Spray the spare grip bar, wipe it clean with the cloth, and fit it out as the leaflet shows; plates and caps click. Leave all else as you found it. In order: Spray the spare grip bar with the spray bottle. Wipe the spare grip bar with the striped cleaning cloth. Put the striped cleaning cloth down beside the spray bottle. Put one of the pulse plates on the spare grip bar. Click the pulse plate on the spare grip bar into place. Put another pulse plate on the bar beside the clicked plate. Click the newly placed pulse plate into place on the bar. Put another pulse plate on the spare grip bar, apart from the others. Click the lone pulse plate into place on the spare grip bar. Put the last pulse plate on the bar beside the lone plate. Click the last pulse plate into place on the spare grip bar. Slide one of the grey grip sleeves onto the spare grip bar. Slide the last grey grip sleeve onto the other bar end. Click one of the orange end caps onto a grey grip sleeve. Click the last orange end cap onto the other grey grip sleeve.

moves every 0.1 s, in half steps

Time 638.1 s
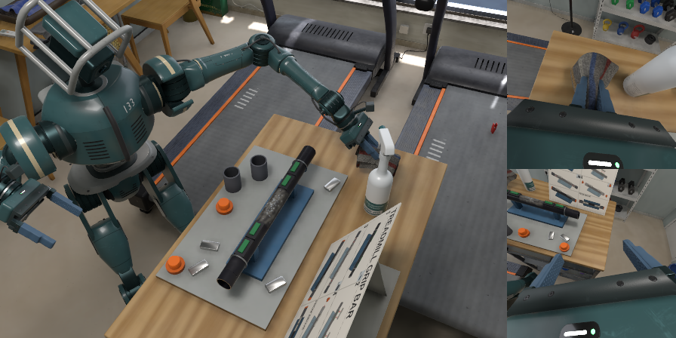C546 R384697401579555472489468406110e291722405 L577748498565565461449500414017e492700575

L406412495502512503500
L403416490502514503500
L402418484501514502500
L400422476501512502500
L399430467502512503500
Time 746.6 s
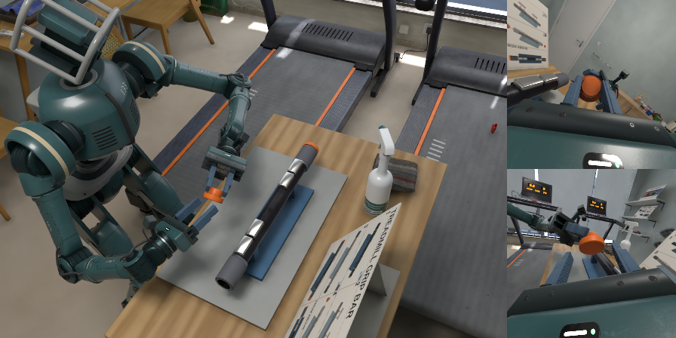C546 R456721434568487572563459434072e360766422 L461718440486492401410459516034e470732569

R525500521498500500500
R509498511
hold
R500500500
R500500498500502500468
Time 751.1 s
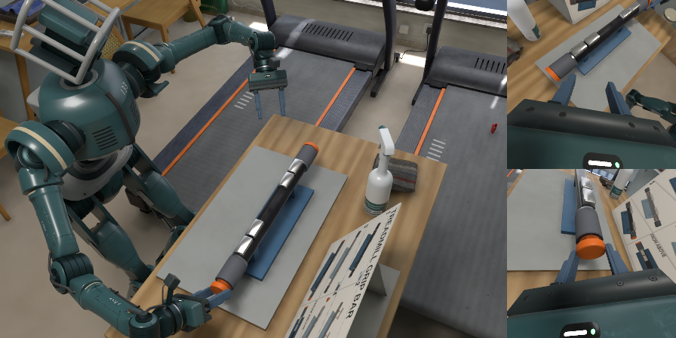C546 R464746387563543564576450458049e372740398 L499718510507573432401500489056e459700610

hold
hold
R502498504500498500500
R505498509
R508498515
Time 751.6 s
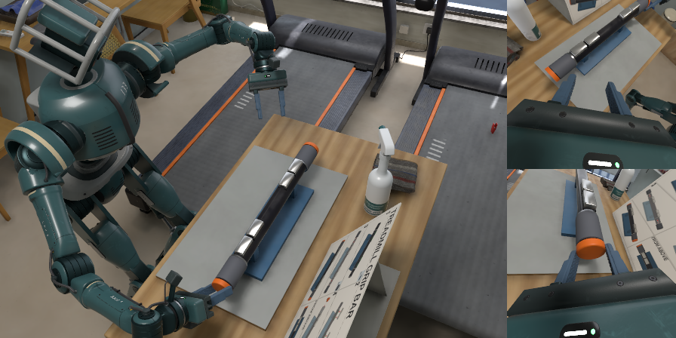C546 R465746389563543565576450459049e373740399 L499718510507573432401500489056e459700610

R510500517
R510500521
R513500527
R513500527
hold
hold
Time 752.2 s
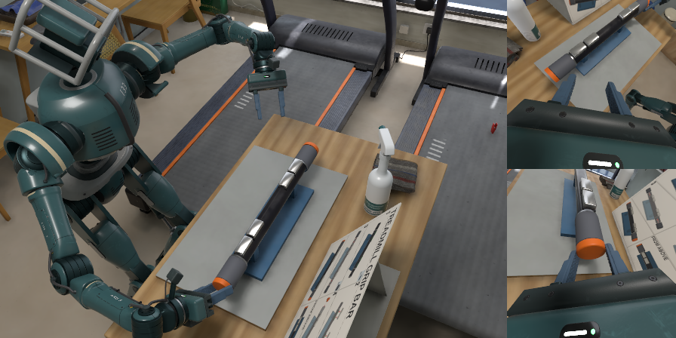C546 R465746389564544563576450458049e372741399 L498718509507573432401500489056e459700610

R508500517
R505500507
R500500502
R498500496
R498500496
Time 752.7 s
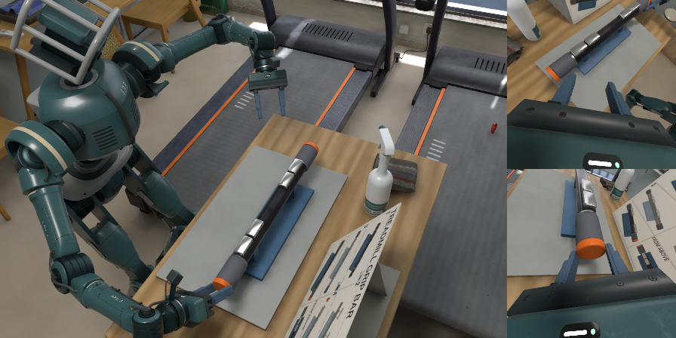C546 R465746389563543565576450459049e372740399 L499718510508573432401500489056e459700610

hold
hold
R498500496500498500523
hold
hold
hold
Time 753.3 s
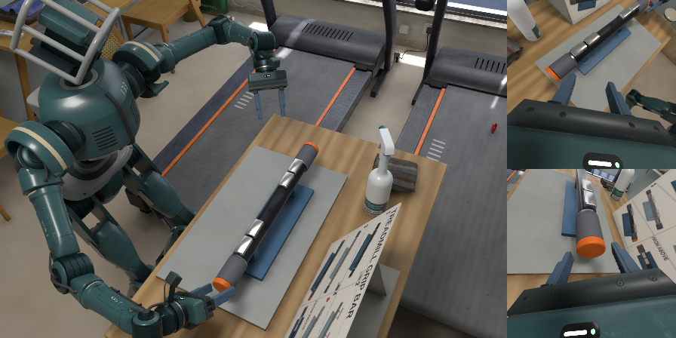C546 R464746389563542565576450459073e373740398 L499718510507573432401500489056e459700610

hold
hold
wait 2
R483490478500506504500
R467480457503514512500
R463470458509528523500
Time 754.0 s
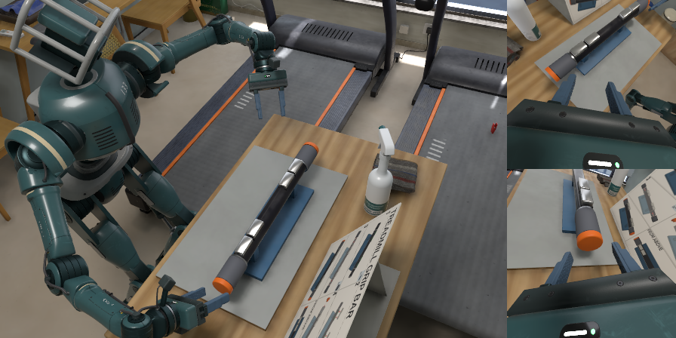C546 R461744384564544563576453455072e370738397 L499718510507573432401500489056e459700610

R473466477512540533500
R484460498512548537500e462502488
R489458509515548539500
R492458517514548539500
R494460521514548537500
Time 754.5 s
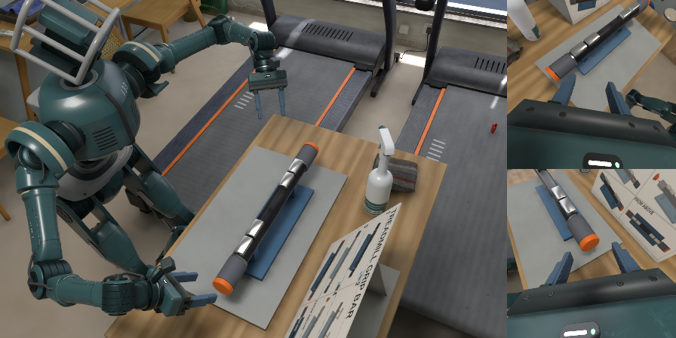C546 R456733384567562540559487421072e362737393 L499718510507573432401500489056e459700610

R494468519512540531500
R496476515509530525500
R499486508506516513500
hold
hold
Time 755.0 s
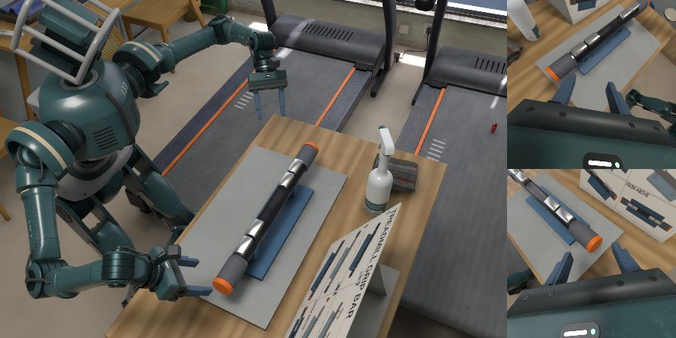C546 R455729387564570532545500411072e362733391 L499718510507573432401500489056e459700610

hold
hold
hold
hold
hold
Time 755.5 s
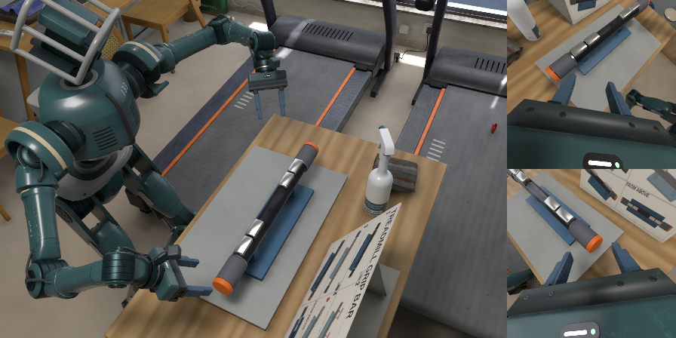C546 R455729387564570532545500411072e362733391 L499718510507573432401500489056e459700610

hold
hold
hold
hold
hold
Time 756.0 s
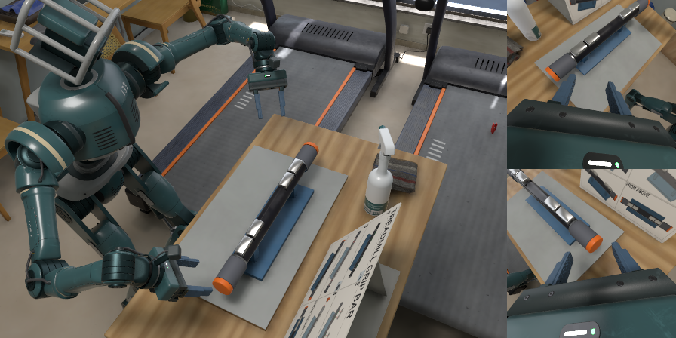C546 R455729387564570532545500411072e362733391 L499718510507573432401500489056e459700610

done
